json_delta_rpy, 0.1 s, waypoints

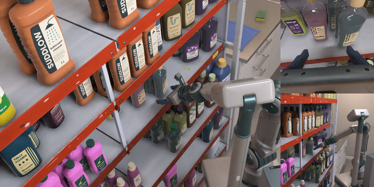R 391 342 1228, 61 57 -55, 68 -73 0, 102. Camera -696 440 2370, 70 1 -71, -10 -99 -12

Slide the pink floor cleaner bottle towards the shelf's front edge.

{"arm": {"position": {"x": 3.3, "y": 10.7, "z": -4.6}, "rotation": {"roll": 0.0, "pitch": 0.0, "yaw": 0.3}}}
